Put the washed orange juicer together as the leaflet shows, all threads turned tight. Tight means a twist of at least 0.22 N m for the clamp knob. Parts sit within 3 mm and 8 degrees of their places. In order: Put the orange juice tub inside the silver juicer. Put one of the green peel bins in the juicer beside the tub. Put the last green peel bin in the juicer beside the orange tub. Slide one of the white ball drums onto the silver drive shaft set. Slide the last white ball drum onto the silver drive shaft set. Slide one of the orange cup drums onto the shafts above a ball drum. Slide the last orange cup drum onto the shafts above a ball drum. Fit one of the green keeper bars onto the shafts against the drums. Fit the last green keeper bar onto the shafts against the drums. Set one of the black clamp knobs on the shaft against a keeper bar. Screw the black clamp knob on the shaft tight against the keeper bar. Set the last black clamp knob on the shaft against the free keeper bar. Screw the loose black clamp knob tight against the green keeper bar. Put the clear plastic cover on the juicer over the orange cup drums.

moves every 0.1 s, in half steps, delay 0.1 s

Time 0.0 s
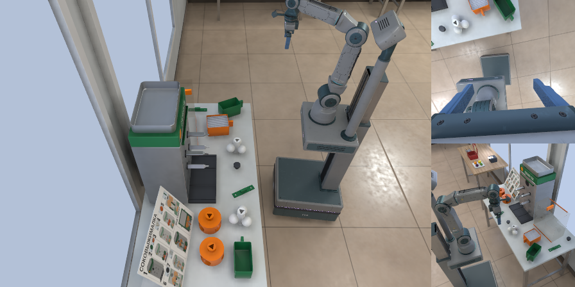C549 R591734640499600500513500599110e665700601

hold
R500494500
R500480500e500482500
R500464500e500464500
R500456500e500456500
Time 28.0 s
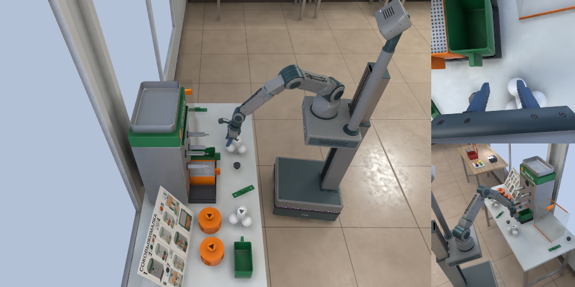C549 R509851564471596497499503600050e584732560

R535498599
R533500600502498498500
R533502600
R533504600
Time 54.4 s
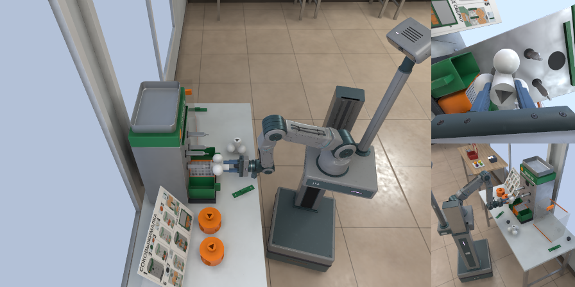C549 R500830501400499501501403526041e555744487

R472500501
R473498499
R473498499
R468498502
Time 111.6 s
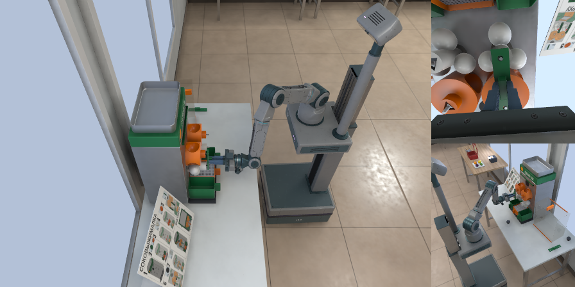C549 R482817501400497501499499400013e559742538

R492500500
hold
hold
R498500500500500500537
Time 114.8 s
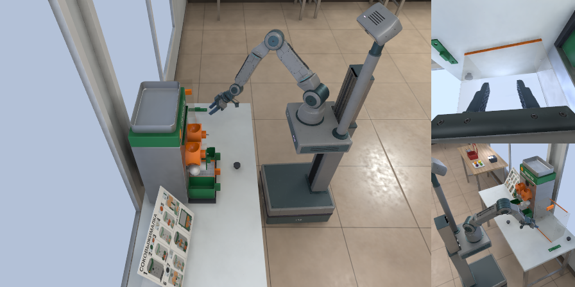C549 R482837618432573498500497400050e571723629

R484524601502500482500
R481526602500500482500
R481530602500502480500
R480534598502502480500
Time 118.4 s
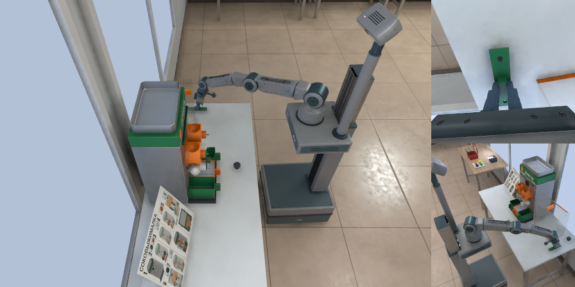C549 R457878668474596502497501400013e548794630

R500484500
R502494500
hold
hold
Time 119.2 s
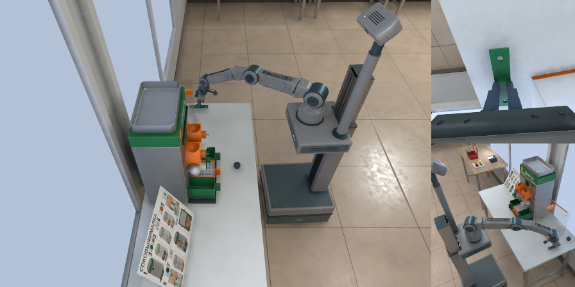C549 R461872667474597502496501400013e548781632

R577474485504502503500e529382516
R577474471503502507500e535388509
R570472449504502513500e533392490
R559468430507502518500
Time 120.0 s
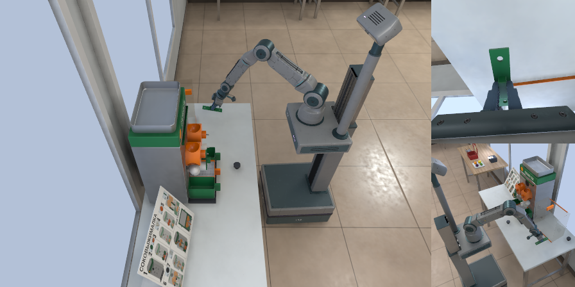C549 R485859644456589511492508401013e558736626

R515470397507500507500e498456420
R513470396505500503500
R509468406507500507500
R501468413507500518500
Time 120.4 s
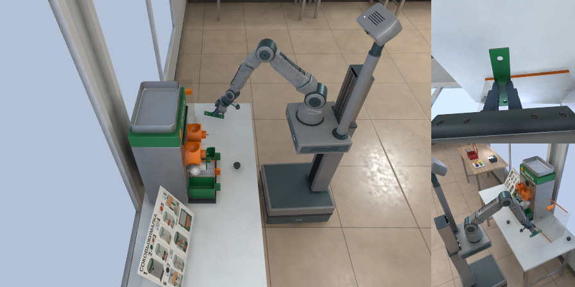C549 R488852622450585515492513401013e558726609

R496468418509500526500
R496468420510500533500
R497464412509500535500e497494453
R497462404507498536500e493500442
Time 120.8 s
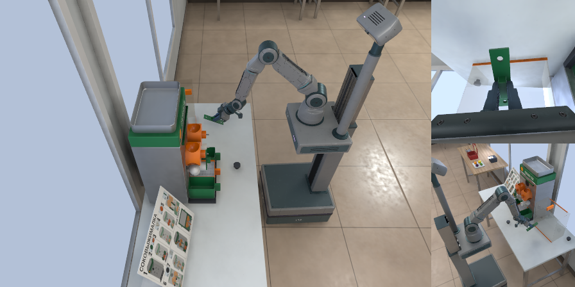C549 R488845604434572521488517402013e559722598

R500462400505498536500
R503464396505498534500
R506464399505498536500
R510464402503498537500
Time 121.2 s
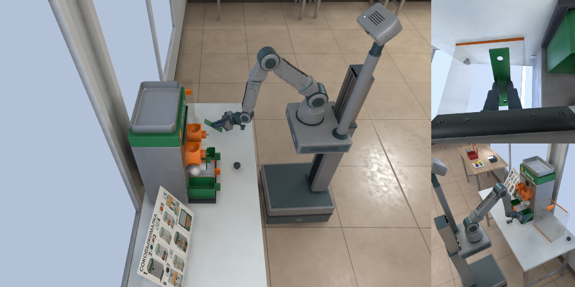C549 R488837582417552522485518403013e557722585

R508464410501496537500
R509464416501494537500
R510466420499492536500
R510468422497490536500e480540469
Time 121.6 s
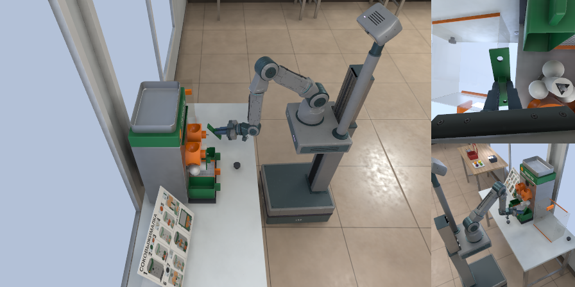C549 R490829562406527519484514402013e555728572

R506470428495490536500e477544475
R505474434493490533500
R504478431494488531500
R503480435494488531500
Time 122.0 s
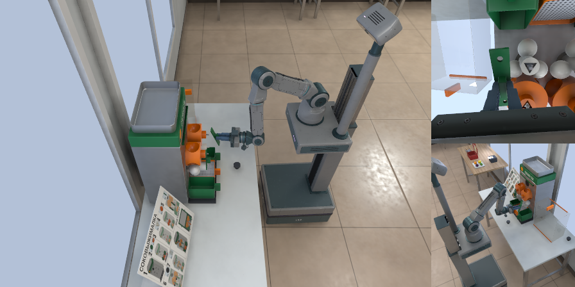C549 R492823546401503511489507401013e551736565

R495478444493488533500
R491476453495488534500
R490480469496490528500
R490484488496494520500
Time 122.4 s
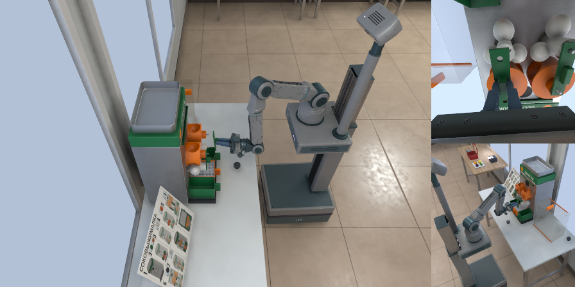C549 R491818534402479503497501400013e548745557

R494492499
hold
hold
R491500502
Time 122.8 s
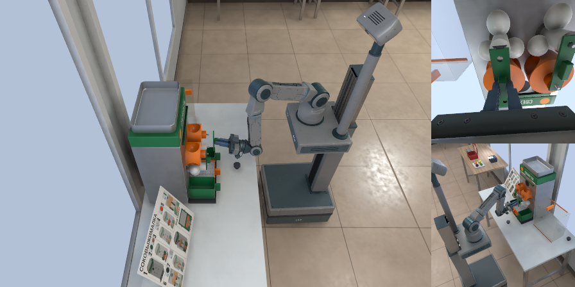C549 R490817534404473501499499400013e548748555

R481498502
R479498502500500502500
R484500501
R487502502
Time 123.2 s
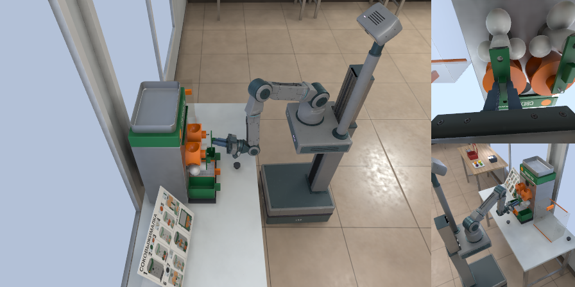C549 R486816534404473501499499400013e547748556

R490500500
R490498500
R490500500
R487500502
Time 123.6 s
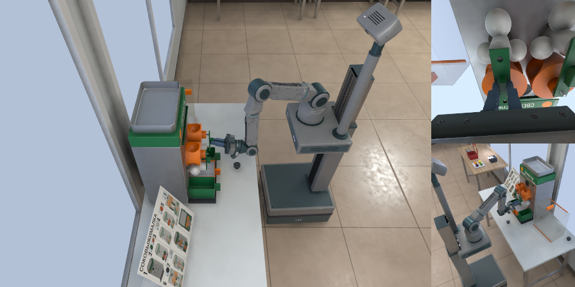C549 R484816534404473502499499400013e547749557

R487500502
R485500501e503498496
R487500502
R492500500
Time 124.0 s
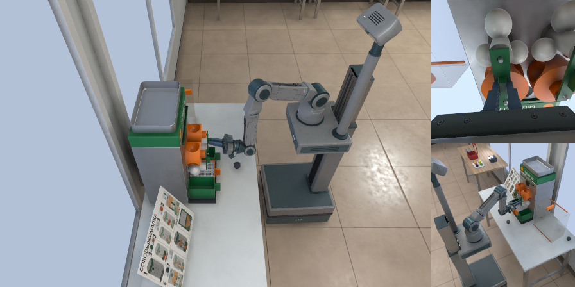C549 R481816534404473501499499400013e547749557

hold
hold
R498500500500500500537
hold
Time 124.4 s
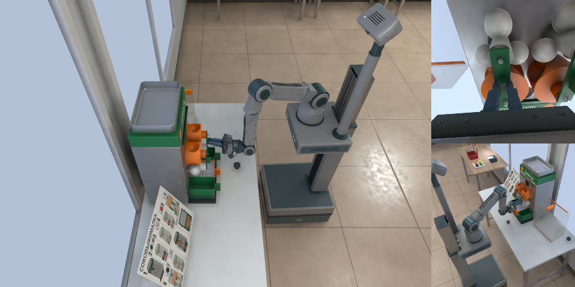C549 R481816534404473501499499400013e547749556

hold
hold
R516500499
R543500500
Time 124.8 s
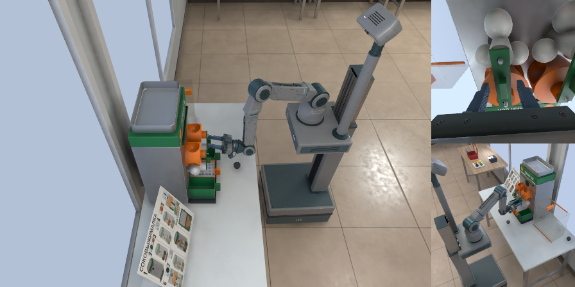C549 R481816534404473501499499400050e547749557

R549502500504498493500
R531510498510498480500
R513516496516498471500
R507520495517498467500
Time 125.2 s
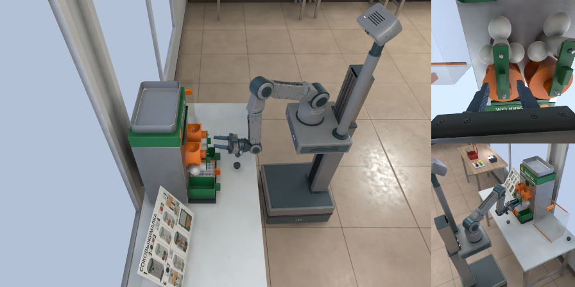C549 R489818534401483499500504400050e549745556

R507522495517496467520
R507524497517496467500
R507524497517498465500e523456507
R511524496515498464500e525456505
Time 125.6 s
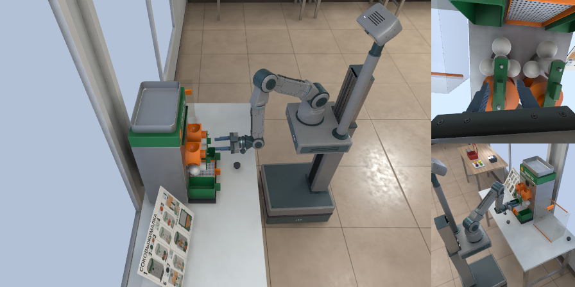C549 R490823533400508496505517402050e553736559

R513524495515496466500
R515524499515496466500
R515524499515496464500
R519526498515496464500
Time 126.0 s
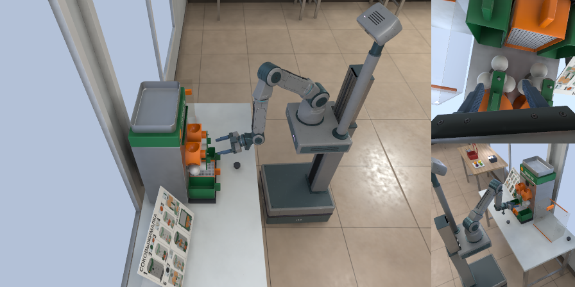C549 R493829532406534496513526404070e558727561

R519528498515496466500
R521528498515494466500
R520528500515494464500
R522528500513494464500
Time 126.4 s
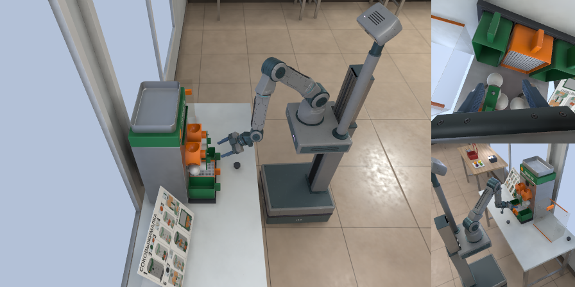C549 R497835532418557498524532408070e562722562

R524532501513492466500
R528534504513492466500
R532536504513490466500
R536538505513490466500
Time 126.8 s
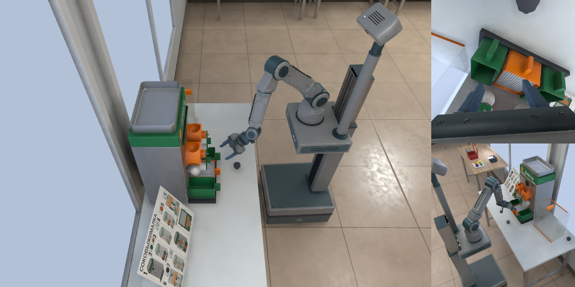C549 R502842532435576501538533413070e565719561

R539542508511490466500
R539542508509488465500
R535540509509488467500
R529538506506490471500
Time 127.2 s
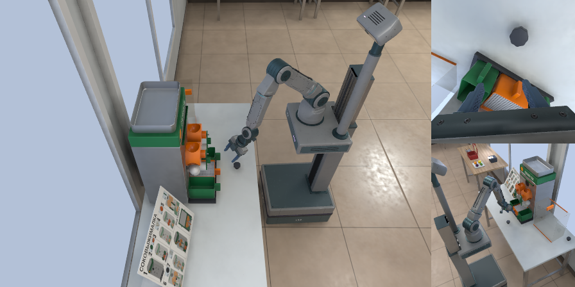C549 R510851534456590503553528420070e567719555

R530538504504488470500
R535540509502488468500
R538542512501488465500
R542542513499486465500
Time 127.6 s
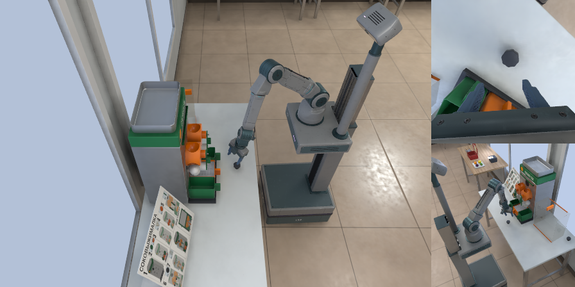C549 R517859535478597503564517425070e559724562

R536538511496488469500
R525530505497492477500
R515520499498496487500
R507508497499498494500
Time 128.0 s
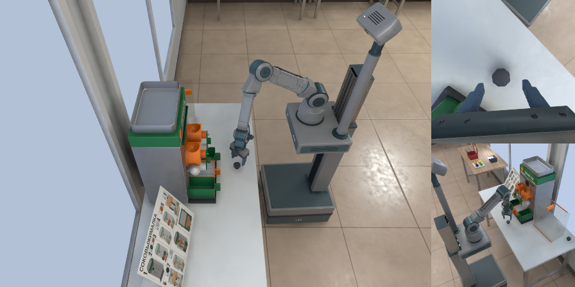C549 R524867537498600501571502430070e549734578

R502502500
hold
hold
R491522504
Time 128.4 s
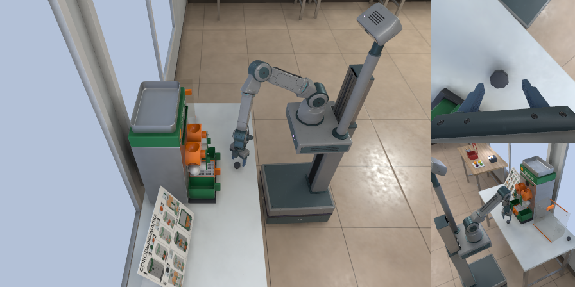C549 R524868537499600500572501430070e548736579

R484544509500502500500
R489548506
R496536501
R500524500500500502500
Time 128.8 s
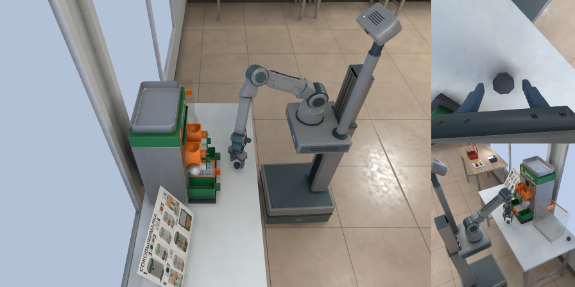C549 R522876538500600500571501430070e545742578

R500516502
R500508500
hold
hold
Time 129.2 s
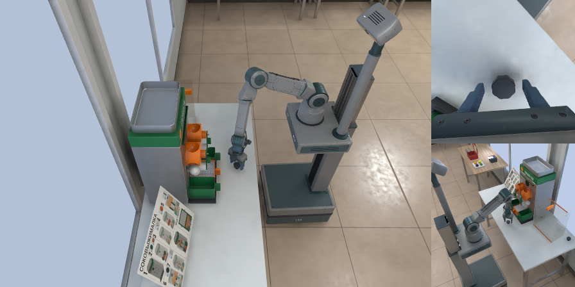C549 R522879538499600500571501430070e544745577

R500498502500500500460
R500500502500500500460
R500500500500500500460
R500500500500500500460
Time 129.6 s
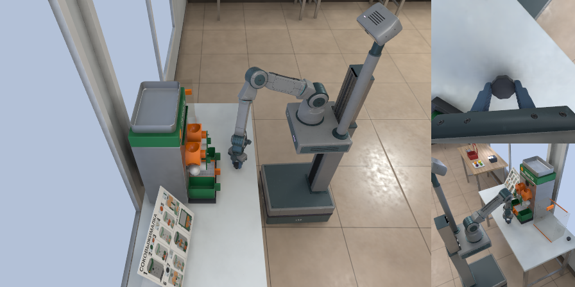C549 R522879538499600500571501430040e544745577

R500498500
R500488500
R500476500
R500470500
R500472500
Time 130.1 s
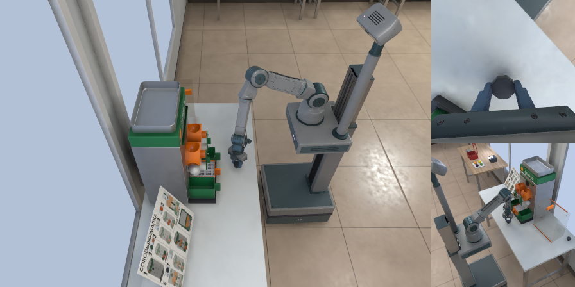C549 R522876538499600500571501430040e545743578

R500484500
R502494500
hold
R500500500
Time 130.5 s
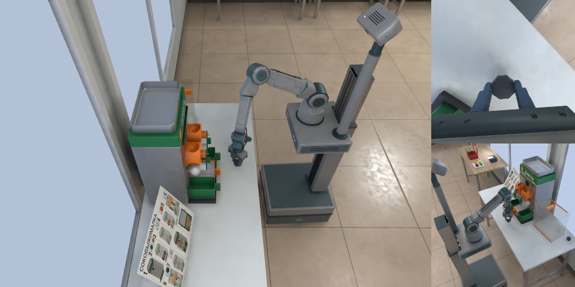C549 R522872538499600500571501430040e546740579

R500498500
R496488497505494505500e511484476
R491478496512488513500
R486466489517482518500
R483460484520480520500
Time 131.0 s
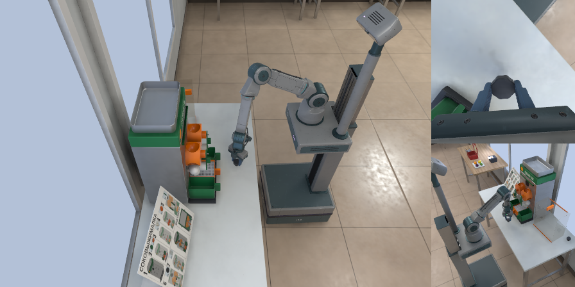C549 R521870537494600504574507433040e548737574

R479458483520478522500
R479458482520478522500
R477456481522478523500
R477454481522478523500
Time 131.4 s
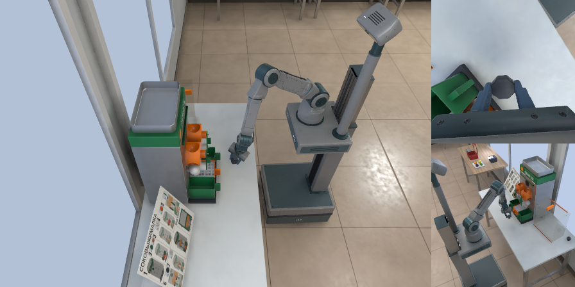C549 R517861534477596516581528448040e556730561

R478452479522478523500
R480454480520478522500
R478454477520480524500
R478454477522480525500
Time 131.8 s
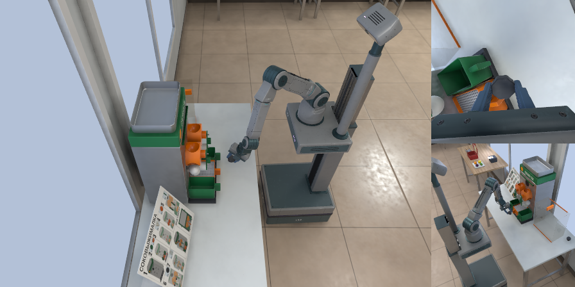C549 R512851529458587526581548468040e564725551

R478454475522478525500
R478456477520478524500
R480458478520480524500
R480456478520480524500
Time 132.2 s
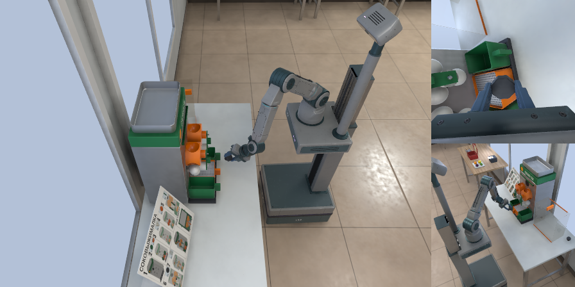C549 R508841524439573530574566489040e570723543

R481454474520478524500
R481452474520478524500
R481452474520480524500
R481454474520480524500
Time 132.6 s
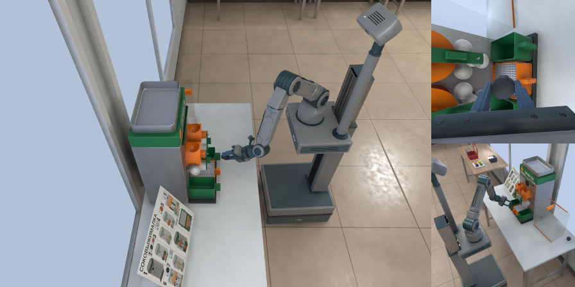C549 R503831518422556529561579511040e575723537

R483456472522480525500
R483456474522480525500
R483456472520480524500
R483458474519480526500
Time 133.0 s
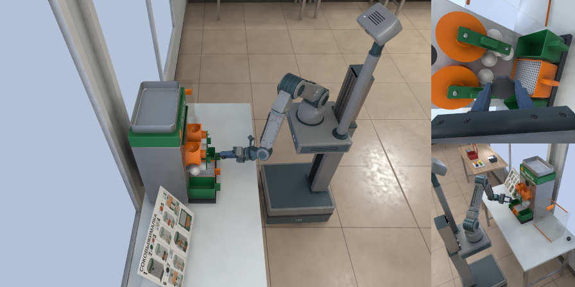C549 R499821512410537523543585531040e579723532

R483458472519480526500
R484456470520478524500
R484452470520480524500
R485454473520480524500
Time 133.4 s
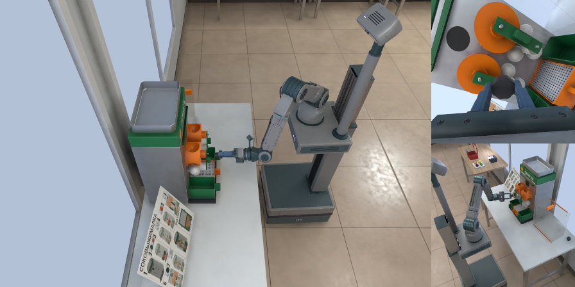C549 R496812506402516513521585549040e581725528

R486466477516484522500
R489480484511488515500
R493490493505494507500
hold
